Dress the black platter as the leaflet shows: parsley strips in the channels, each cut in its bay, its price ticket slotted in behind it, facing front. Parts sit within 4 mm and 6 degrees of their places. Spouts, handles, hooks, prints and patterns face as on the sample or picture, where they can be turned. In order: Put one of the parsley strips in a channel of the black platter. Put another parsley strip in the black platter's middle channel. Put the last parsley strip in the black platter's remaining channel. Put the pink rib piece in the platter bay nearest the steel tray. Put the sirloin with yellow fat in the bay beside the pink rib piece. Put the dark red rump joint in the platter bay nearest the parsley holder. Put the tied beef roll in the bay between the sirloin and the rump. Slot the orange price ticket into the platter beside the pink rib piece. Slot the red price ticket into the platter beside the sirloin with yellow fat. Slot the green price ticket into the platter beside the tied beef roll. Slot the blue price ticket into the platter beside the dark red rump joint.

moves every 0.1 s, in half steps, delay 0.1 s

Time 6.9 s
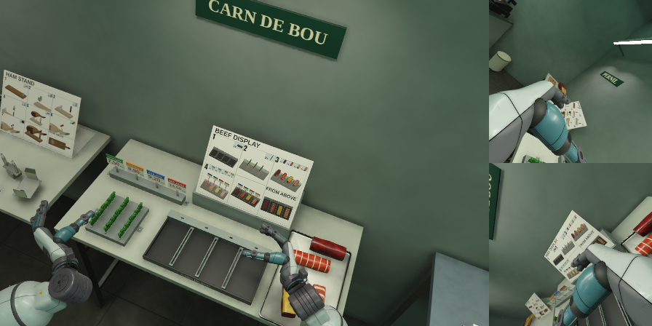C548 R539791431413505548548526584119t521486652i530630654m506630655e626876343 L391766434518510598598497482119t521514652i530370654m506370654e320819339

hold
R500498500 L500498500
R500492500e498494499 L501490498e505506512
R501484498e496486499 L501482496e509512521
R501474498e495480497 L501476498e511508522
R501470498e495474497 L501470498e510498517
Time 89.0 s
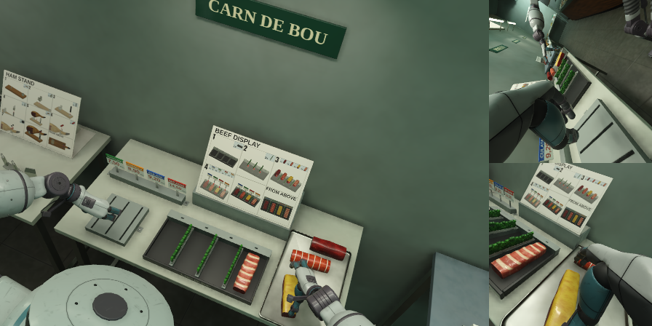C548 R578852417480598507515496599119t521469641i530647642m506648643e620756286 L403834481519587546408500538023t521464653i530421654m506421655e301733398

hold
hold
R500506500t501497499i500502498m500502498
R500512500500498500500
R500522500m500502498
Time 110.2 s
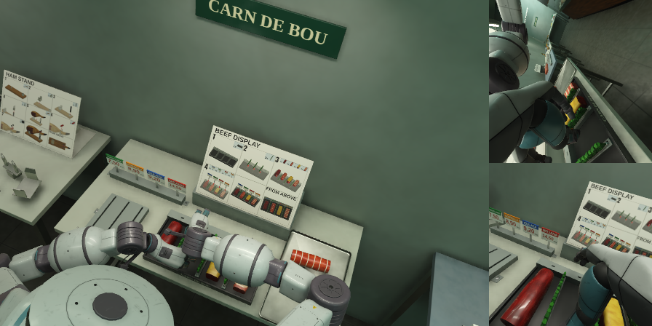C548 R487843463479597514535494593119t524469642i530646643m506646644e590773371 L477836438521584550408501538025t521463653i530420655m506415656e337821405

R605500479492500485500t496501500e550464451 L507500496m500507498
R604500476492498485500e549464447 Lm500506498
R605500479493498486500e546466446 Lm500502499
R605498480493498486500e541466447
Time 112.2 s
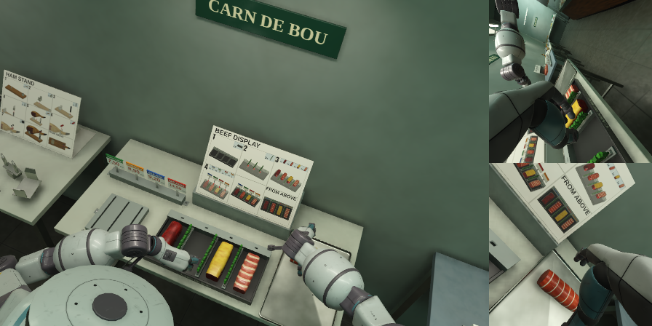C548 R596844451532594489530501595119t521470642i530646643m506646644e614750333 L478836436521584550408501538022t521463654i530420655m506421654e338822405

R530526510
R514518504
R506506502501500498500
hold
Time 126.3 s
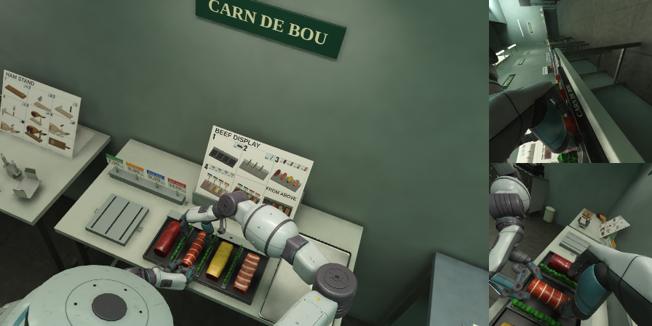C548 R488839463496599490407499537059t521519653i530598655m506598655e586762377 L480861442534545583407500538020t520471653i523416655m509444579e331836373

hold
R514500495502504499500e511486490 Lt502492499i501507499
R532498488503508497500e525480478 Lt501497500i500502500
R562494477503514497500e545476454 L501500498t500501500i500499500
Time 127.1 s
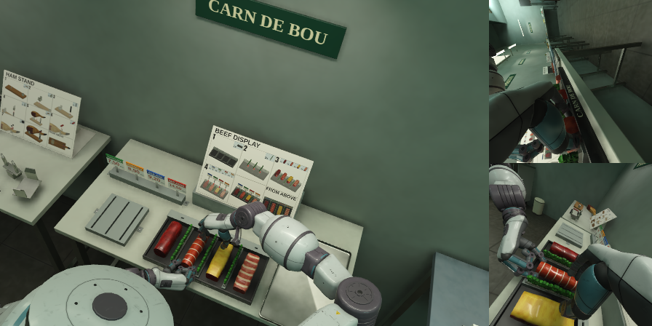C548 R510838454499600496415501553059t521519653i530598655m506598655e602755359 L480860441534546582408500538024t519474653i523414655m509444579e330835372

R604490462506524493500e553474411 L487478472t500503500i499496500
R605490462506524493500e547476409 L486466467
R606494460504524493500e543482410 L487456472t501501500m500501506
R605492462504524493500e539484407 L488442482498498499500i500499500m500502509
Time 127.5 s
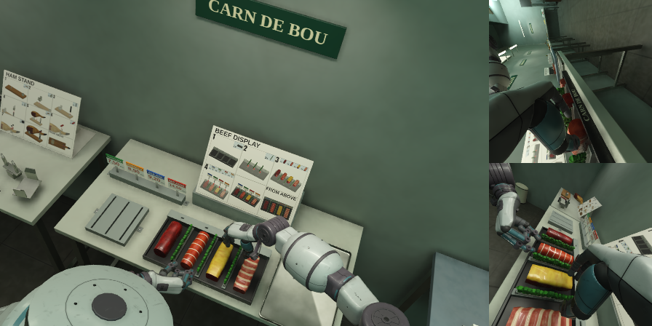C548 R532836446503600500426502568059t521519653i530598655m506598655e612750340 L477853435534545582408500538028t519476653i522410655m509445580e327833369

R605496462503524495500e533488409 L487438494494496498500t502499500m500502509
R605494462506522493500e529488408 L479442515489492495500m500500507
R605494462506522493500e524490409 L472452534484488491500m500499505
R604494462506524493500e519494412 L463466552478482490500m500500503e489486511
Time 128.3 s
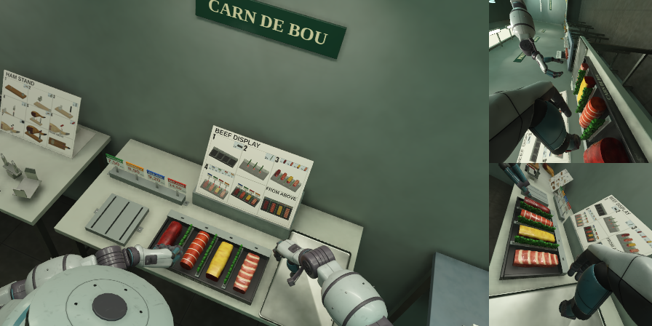C548 R576833430513599505454501589059t521519653i530598655m506597655e620747302 L463837451525564573403520516027t521475653i522409655m509446593e321825376

R566496476503516495500e503500449 L454478572472476488500
R546498483503512497500e501500467 L454478572473478486500
R527498491 L453476574473478486500
R513498497501502498500 L453476574473478486500
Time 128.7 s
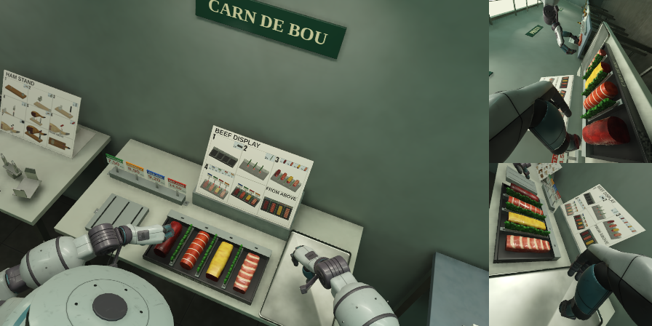C548 R587832426515599507461500592059t521519653i530598655m506597655e621747294 L453832466521576562405530495027t521475653i522409655m509446593e319820381

L454482572470478488500
L455480575472476488500
L457480575473476486500
L459484576473478486500e513498528
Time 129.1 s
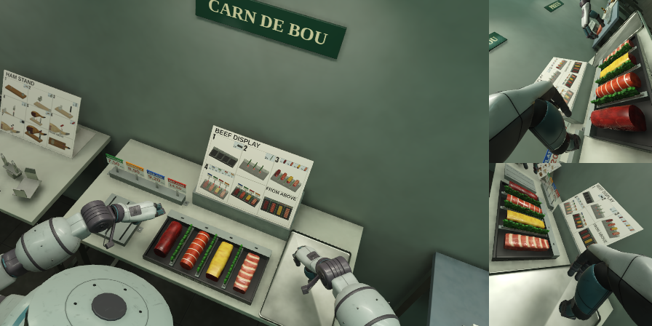C548 R588833426516598506462501592059t521519653i530598655m506597655e621747294 L444829481520586547411536473027t521475653i522409655m509446593e319816387

L461486576473478486500
L463490577472478488500
L464492579472478488500
L466496580473476486500
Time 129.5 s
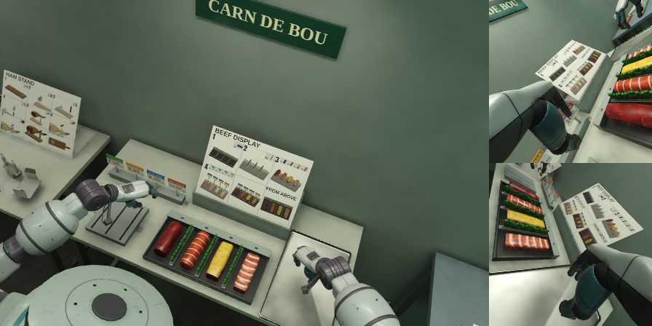C548 R588833426516598506461501592059t521519653i530598655m506597655e621747294 L436826497522592531420535452027t521475653i522409655m509446593e323816394

L468498580473476486500
L468498580472478488500
L468498580472478488500
R500500500 L469500579473478486500
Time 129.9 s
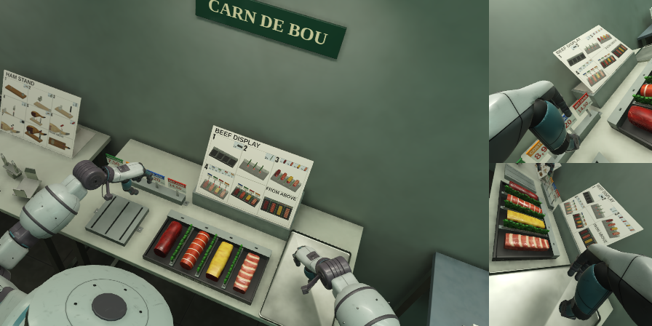C548 R588833426516598506461501592059t521519653i530598655m506597655e621747294 L430826513527595515432530433027t521475653i522409655m509446593e329815403

L468500580473478486500
L466500580472476488500
L469500579472476488500
L467500578474478489500
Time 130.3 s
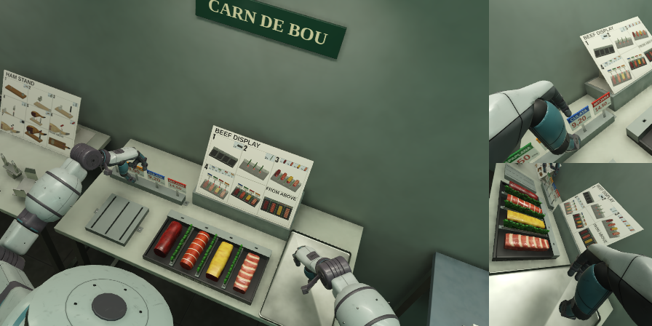C548 R588833426516598506461501592059t521519653i530598655m506597655e621747294 L424826529535594499447519417027t521475653i522409655m509446593e338814413

L470500575476480489500
L475500564480482490500
L478500550483484493500
L485502531489488495500
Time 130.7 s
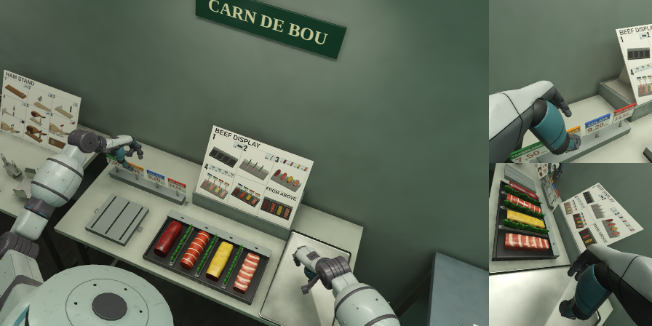C548 R588833426516598506461501592059t521519653i530598655m506597655e621747294 L419826542543590489459508409027t521475653i522409655m509446593e346811423

L493500519495494497500
L495500509498498499500
hold
hold
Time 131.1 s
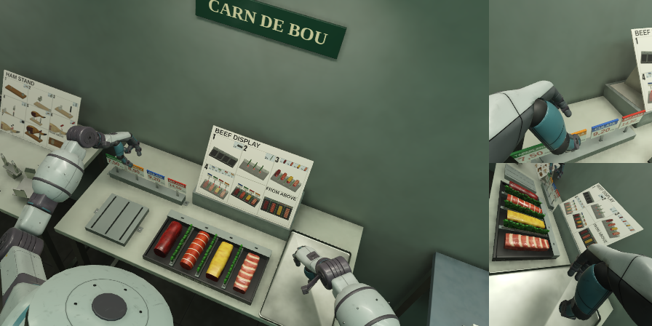C548 R588833426516598506461501592059t521519653i530598655m506597655e621747294 L418826545544589487462506408027t521475653i522409655m509446593e347810424

hold
Lt500501500i500498500m500500501
Lt500509502i501489502m499499514
Lt500522502i501476502m498488538
Lt500531499i504469499m497453555
Lt501525498i505478498m498429544
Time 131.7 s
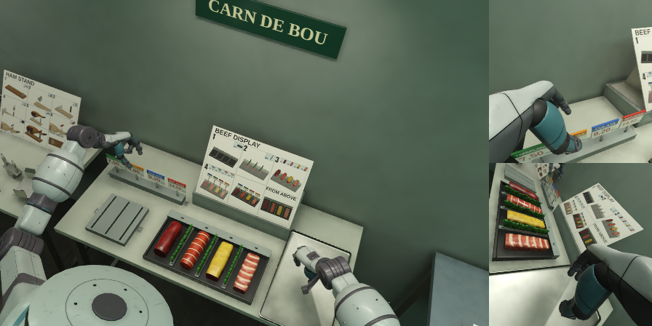C548 R588833426516598506461501592059t521519653i530598655m506597655e621747294 L418826545544589487462506408055t521491656i523390657m507440622e347810424

Lt500518497i506485497m499439520
Lm500470503
Lm500490499
hold
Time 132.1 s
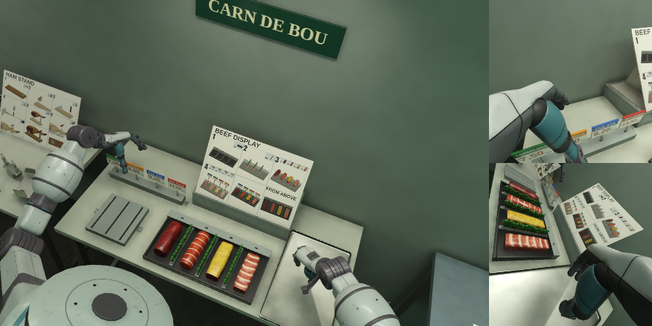C548 R588833426516598506461501592059t521519653i530598655m506597655e621747294 L418826545544589487462506408119t521513652i529371654m505373655e347810424

L500502500t500494501i500503501m500503500
L500508500t500490501i500507501m500508500
L500516500t500488501i500510501m500511500
L500526500t500489500i500510500m500511500
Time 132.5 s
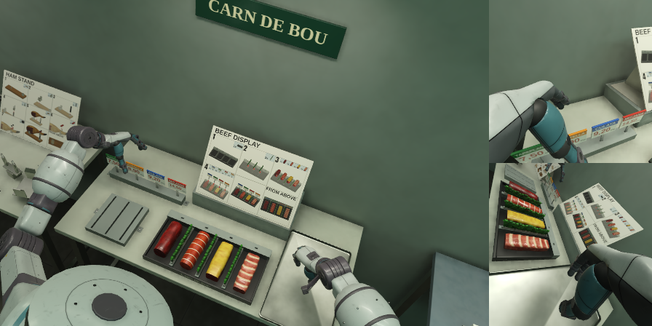C548 R588833426516598506461501592059t521519653i530598655m506597655e621747294 L418827545544589487462506408108t521505653i529376655m506377655e347810424

L500532500t500490500i500510500m500511500
L500540500t500489500i501510500m500511500
L500540500t500489500i501510500m500511500
L500538500t500489500i500510500m500510500
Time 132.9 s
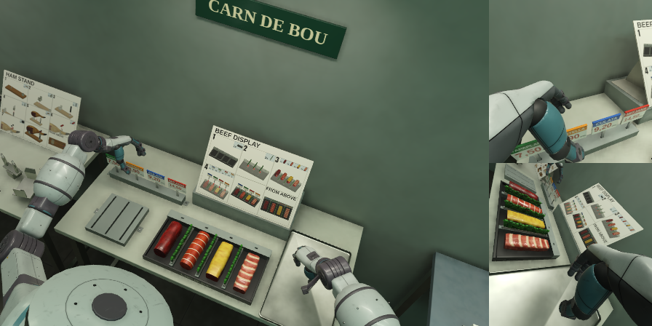C548 R588833426516598506461501592059t521519653i530598655m506597655e621747294 L417834545544589487462506408081t521492653i530390655m506391655e348813423

L500528500t500489500i500510500m500510500
L500520500t500490500i500511500m500511500
L500510500t500491500i500511500m500511500
L500504500t500492500i500511500m500511500
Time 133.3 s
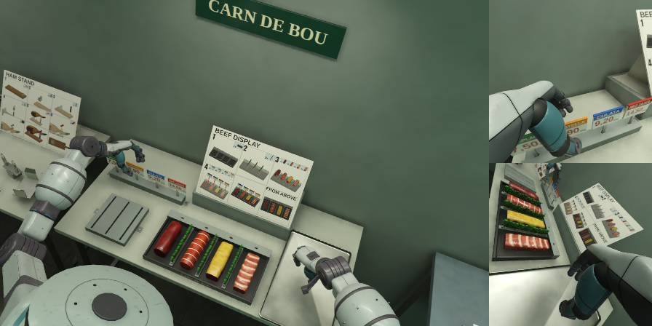C548 R588833426516598506461501592059t521519653i530598655m506597655e621747294 L418839545544589487462506408054t521479653i530403655m506405655e349815422

Lt500492500i500511500m500511500
Lt500491500i500511500m500511500
Lt500491500i500506500m500506500
Lt500497500i500505500m500504500
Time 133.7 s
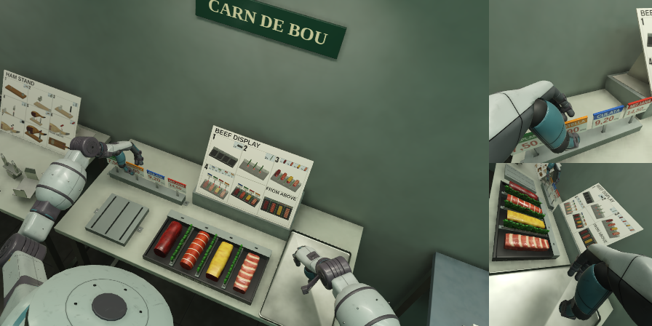C548 R588833426516598506461501592059t521519653i530598655m506597655e621747294 L418840545544589487462506408030t521468653i530417655m506419655e349815422

Lt500497500
Lt500496500i500505500m500504500
Li500507500m500506500
Lt500495500i500507500m500506500
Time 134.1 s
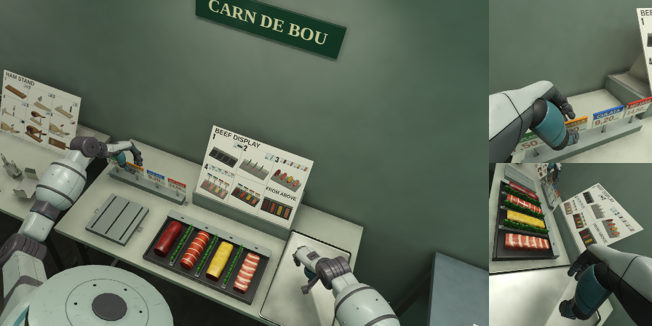C548 R588833426516598506461501592059t521519653i530598655m506597655e621747294 L418840545544589487462506408021t521463653i530422655m506422655e349815422

Lt500495500i500507500m500506500
Lt500495500i500507500m500506500
Lt500495500i500507500m500506500
Lt500495500i500506499m500506499
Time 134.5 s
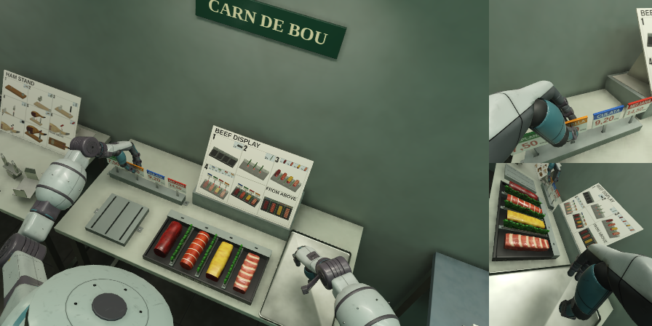C548 R588833426516598506461501592059t521519653i530598655m506597655e621747294 L418840545544589487462506408007t521458653i530431655m506430655e349815422

Lt500495500
L500498500t500498499i500503499m500501499
L500492500t500494498i500506498m500501499
L500482500t501490496i499509497m500503498
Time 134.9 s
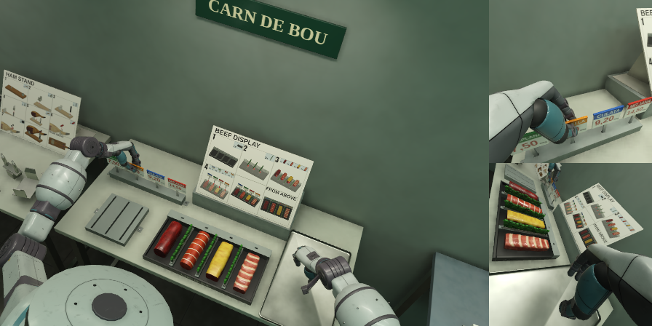C548 R588833426516598506461501592059t521519653i530598655m506597655e621747294 L418839545544589487462506408001t521456654i530434655m506434654e349814422

L501470498t501488496i499509497
L498460493m501504498
L493458480
L497464466
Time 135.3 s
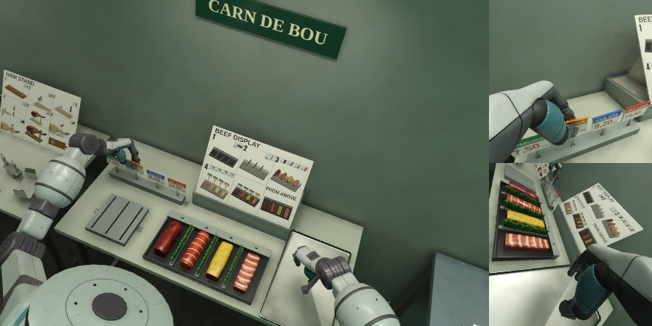C548 R588833426516598506461501592059t521519653i530598655m506597655e621747294 L417833544544589488462506408000t521455653i529436655m506434654e346812422

L510472455m500504499
L532478451
L560488448
L584494450
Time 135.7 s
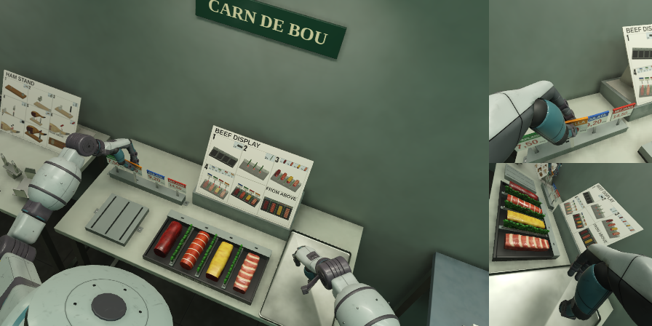C548 R587833426516598506461501592059t521519653i530598655m506597655e621747294 L421827534544589488462506408000t521455653i529436655m506434655e342814417

L598496452
L602498453
L604500451
L604498453
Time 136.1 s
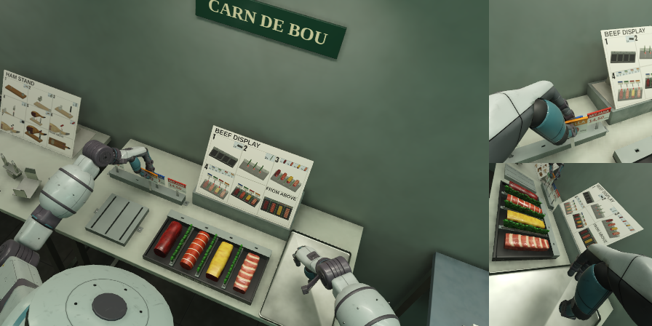C548 R588833426516598506461501592059t521519653i530598655m506597655e621747294 L441827524544589488462506408000t521455653i529436655m506434655e347819417

L602496453
L602496453
L602498451
L604500451
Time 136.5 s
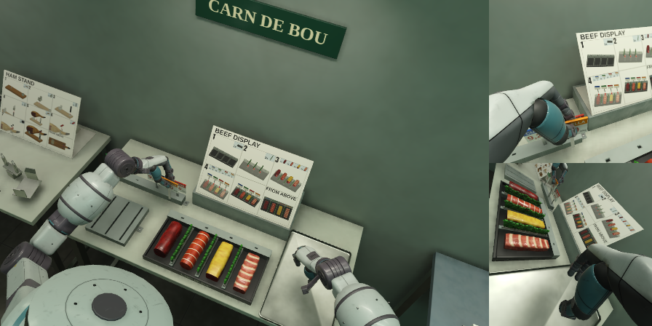C548 R588833426516598506461501592059t521519653i530598655m506597655e621747294 L462826513544589488462506408000t521455653i529436655m506434655e356824418

L604498451499500498500
L604496453
L602498453
L602498453
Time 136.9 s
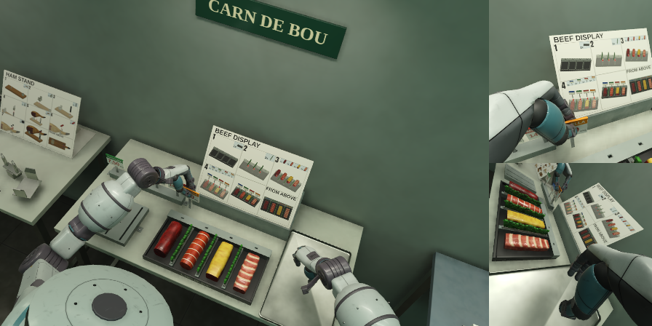C548 R588833426516598506461501592059t521519653i530598655m506597655e621747294 L484826503545588487462506408000t521455653i529436655m506434655e370829420

L602498451
L602498451
L602498451
L602498451
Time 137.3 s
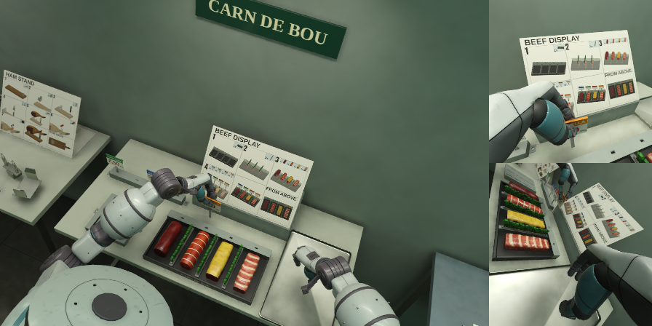C548 R588833426516598506461501592059t521519653i530598655m506597655e621747294 L505825493545588487462506408000t521455653i529436655m506434655e385833421

L604498451
L602496453
L600498452
L592502450
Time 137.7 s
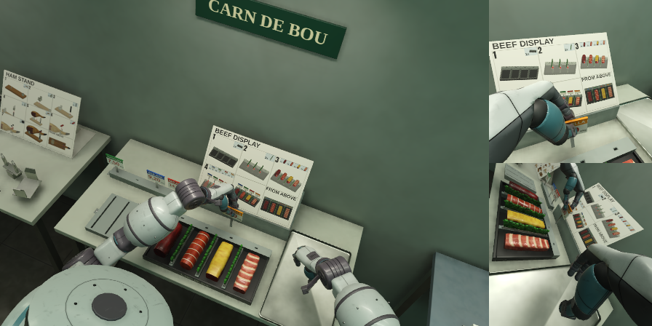C548 R588833426516598506461501592059t521519653i530598655m506597655e621747294 L527825482545588487462505408000t521455653i529436655m506434655e403835421

L582506448
L568510448
L554514446e537512485
L540514451
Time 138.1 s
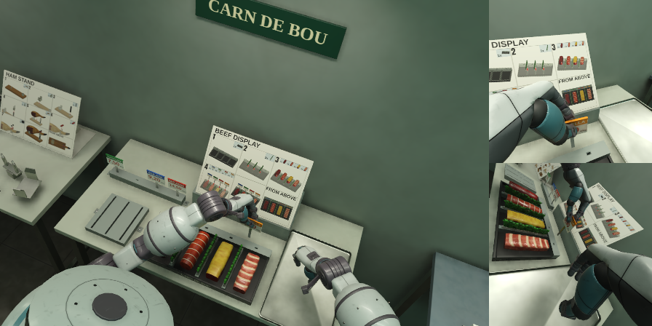C548 R588833426516598506461501592059t521519653i530598655m506597655e621747294 L543826471545588487462506408000t521455653i529436655m506434655e414838418

L526510466
L516506479
Lt502488496
hold
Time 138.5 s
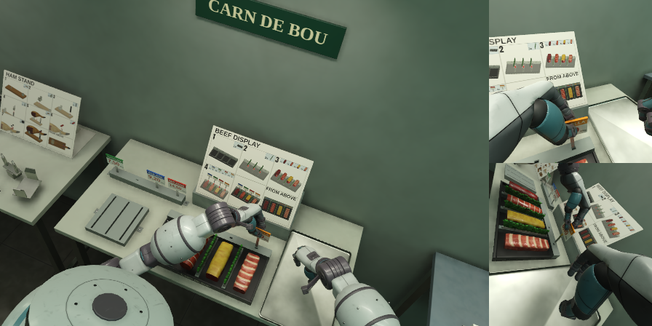C548 R588833426516598506461501592059t521519653i530598655m506597655e621747294 L548828465545588487462506408000t521455653i529436655m506434655e417839416

hold
hold
L500502500500498500500
L500504500502494501500
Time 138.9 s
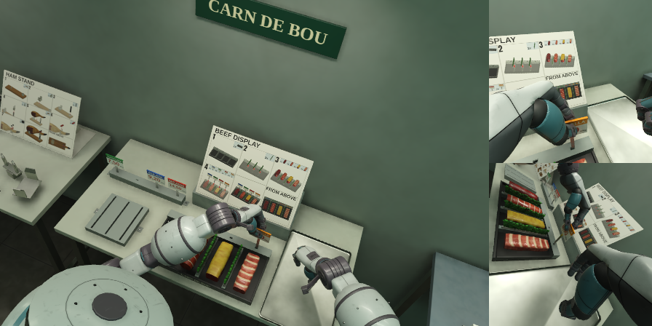C548 R588833426516598506461501592059t521519653i530598655m506597655e621747294 L548829465545588487463506407000t521455653i529436655m506434655e417839416

L498510499502492501500
L498514501502492501500
L500516500500494500500
L500518500
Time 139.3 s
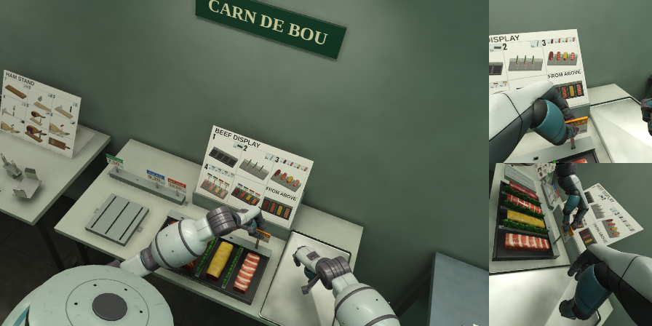C548 R588833426516598506461501592059t521519653i530598655m506597655e621747294 L548831465545589490468506406000t521455653i529436655m506434655e417841414

L500520500
L499520502
L500518500
L500518500
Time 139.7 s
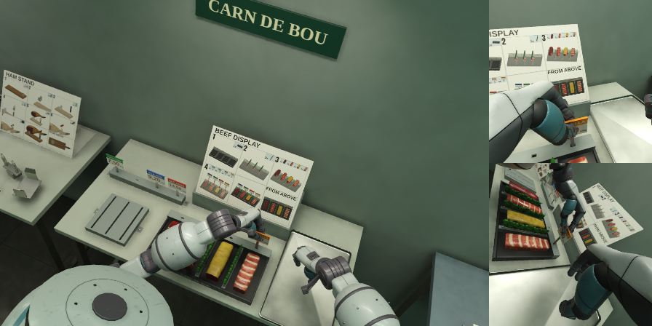C548 R588833426516598506461501592059t521519653i530598655m506597655e621747294 L548835465545589490468506406000t521455653i529436655m506434655e416842412

L500514500
L500510500
hold
hold
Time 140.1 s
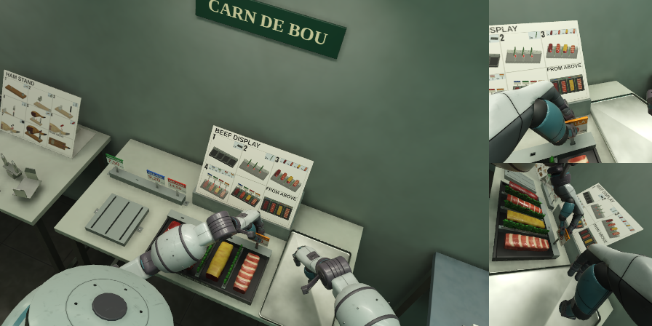C548 R588833426516598506461501592059t521519653i530598655m506597655e621747294 L548837465545589491468506406000t521455653i529436655m506434655e416843411

hold
L500502500t502491498i500506498m500503499
Lt501497499i500502499m500501499
Lt500501500i500499500m500499500
hold
L500498500i500499500m500499500
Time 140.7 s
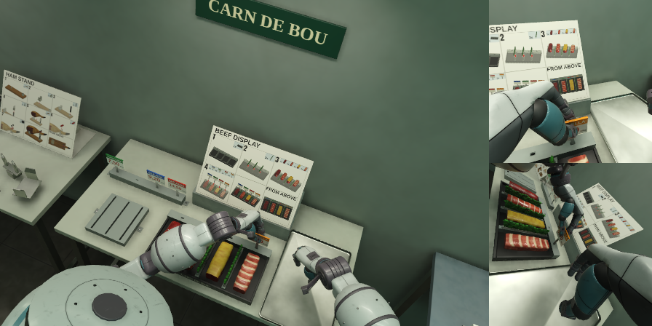C548 R588833426516598506461501592059t521519653i530598655m506597655e621747294 L548837465545589490468506406002t521456653i530434655m506433655e416843411

L500492500t500501500i500499500m500499500
L500484500t500503500i500497500m500497500
L499476502t500507500i500492500m500492500
L492464506t500509500i500488500m500489500
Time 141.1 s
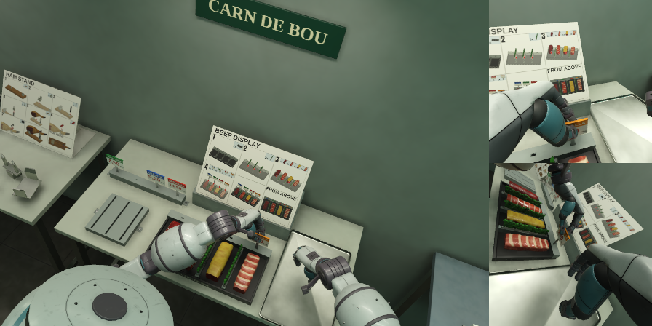C548 R588833426516598506461501592059t521519653i530598655m506597655e621747294 L548835465545589490468506406009t521460653i530431655m506430654e417842412

L482456512t500506500e495480526
L464460528t500502500
L443472541t500499500
L423488554500502500500t500498500
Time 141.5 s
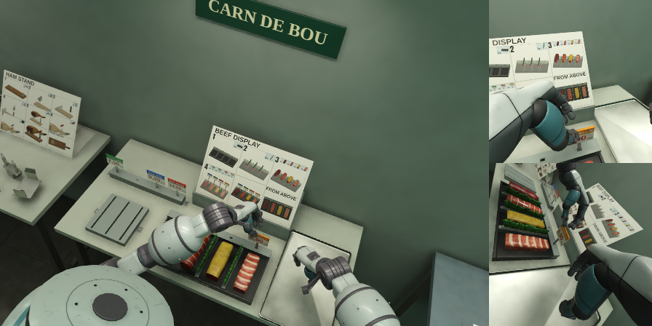C548 R588833426516598506461501592059t521519653i530598655m506597655e621747294 L541827470545589491468507406024t521465653i530421655m506421655e412839417

L414496560
L408500564500502500500
L408502564
L408502566499502502500e424478515
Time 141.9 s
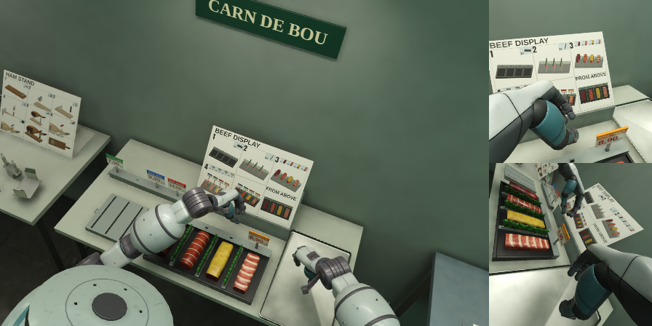C548 R588833426516598506461501592059t521519653i530598655m506597655e621747294 L522826483545589490466507406022t521463653i530421655m506421655e398837419

L408502564
L408500566500502500500
L408502564
L408500564498502499500
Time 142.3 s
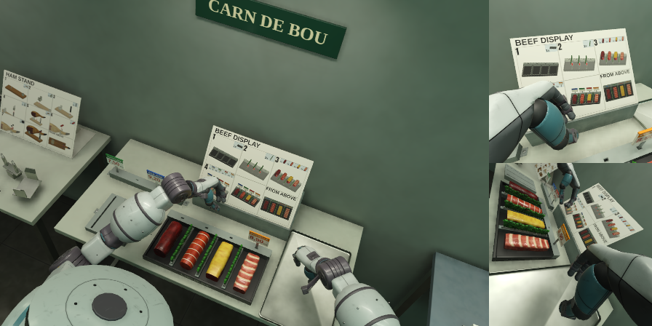C548 R588833426516598506461501592059t521519653i530598655m506597655e621747294 L503827497545589489465506407022t521463653i530421655m506421655e383832421

L408502564
L408502564500502500500
L408502564
L408500564500502500500
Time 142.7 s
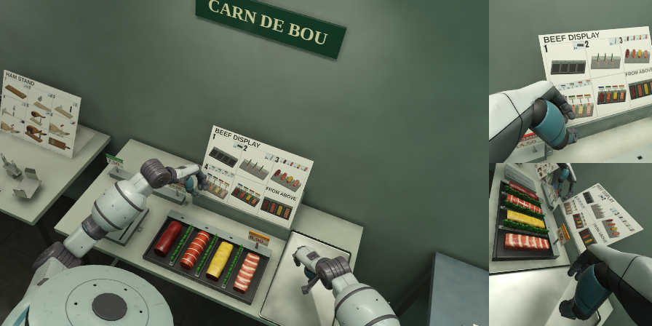C548 R588833426516598506461501592059t521519653i530598655m506597655e621747294 L484827511545589488463506407022t521463653i530421655m506421655e371827423

L411502563
L418506557
L432516546
L454526533
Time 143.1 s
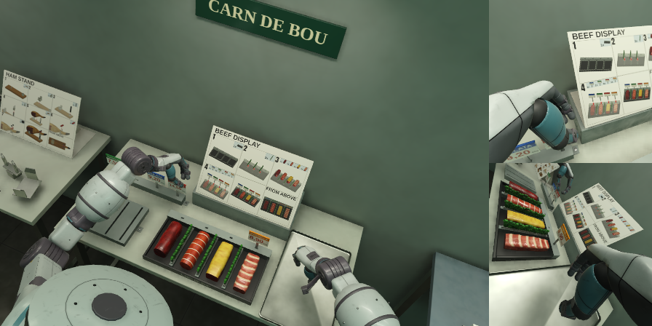C548 R588833426516598506461501592059t521519653i530598655m506597655e621747294 L467828523545589488463506407022t521463653i530421655m506421655e364823423

L474536520
L489542510502502501500
L495544503
L500534500
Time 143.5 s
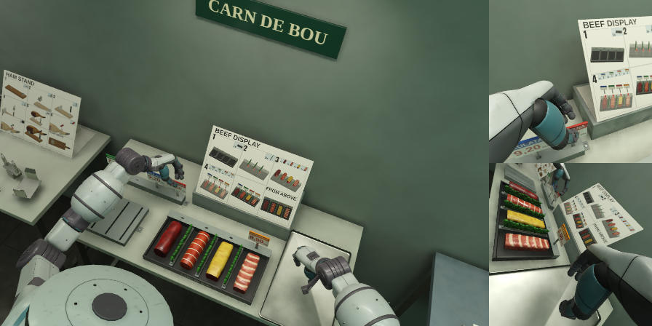C548 R588833426516598506461501592059t521519653i530598655m506597655e621747294 L463837526544589488462506408022t521463653i530421655m506421655e362824421

L501522498
L500510500
hold
hold
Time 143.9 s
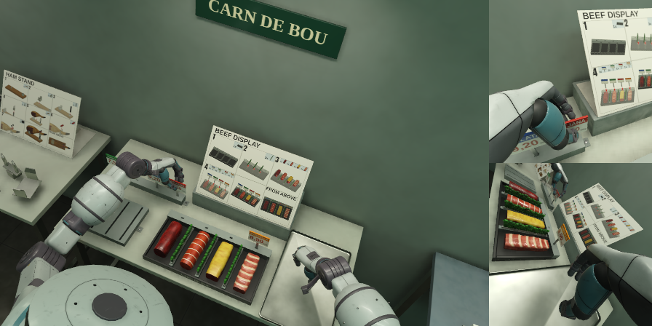C548 R588833426516598506461501592059t521519653i530598655m506597655e621747294 L463840526544589488462506408022t521463653i530421655m506421655e363825420

hold
Lt500497500i500505500m500504500
Lt500495500i500507500m500505500
Li500507500m500505500
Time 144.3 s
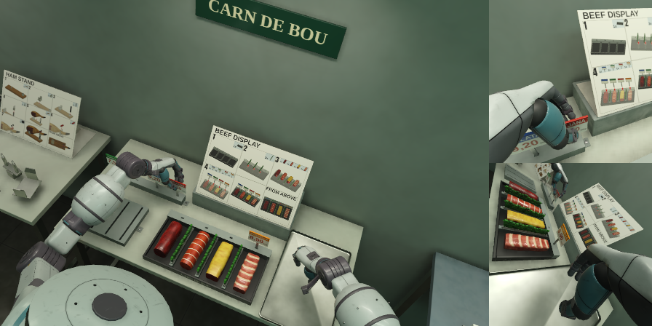C548 R588833426516598506461501592059t521519653i530598655m506597655e621747294 L463840526544589488462506408016t521461653i530425655m506424655e363825420

Lt500496500i500507499m500505500
Lt500496500i500507499m500505500
Lt500496500i500506500m500505500
Lt500496500i500504500m500506500
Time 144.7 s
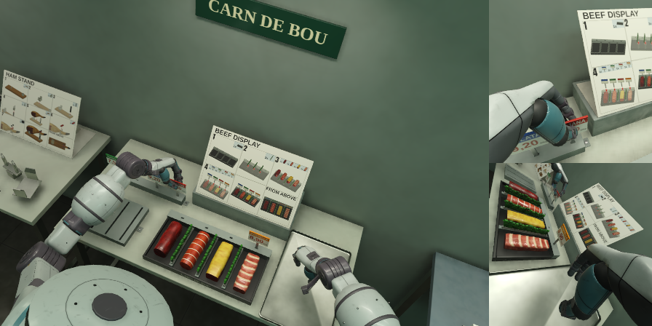C548 R588833426516598506461501592059t521519653i530598655m506597655e621747294 L463840526544589488462506408004t521456653i530433655m506430655e363825420

Lt500498500i500501500m500505500
Lt500496499i500503499m500500499
Lt501492497i500506497m500500498
Lt501488496i500508497m500501498
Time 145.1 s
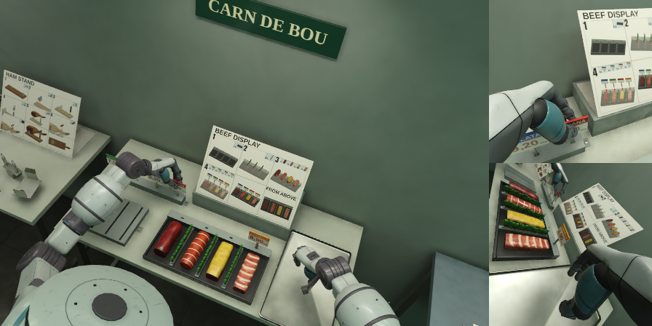C548 R588833426516598506461501592059t521519653i530598655m506597655e621747294 L463840526544589488462506408001t522454653i530434655m506432654e363825420

Lt501490497m500503499
L500496500t501490497i499508497
L500490500
L501480498
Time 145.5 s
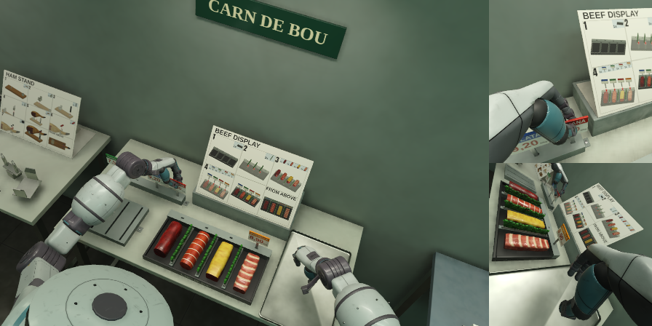C548 R588833426516598506461501592059t521519653i530598655m506597655e621747294 L463839526544589488462506408000t521454653i530434655m505433654e363825421

L501468498i500508497
L498460493
L493460481
L494466467
